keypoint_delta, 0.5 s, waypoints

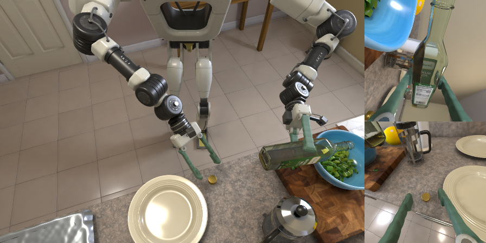R 49 742 348, 51 64 -58, -75 0 -66, 72. L 332 626 331, -18 -3 -98, 7 -100 1, 60. Camera 819, -4 80 60, 100 5 0

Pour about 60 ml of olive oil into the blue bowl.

R448437546520499518482500484 L499502501507503500497484498
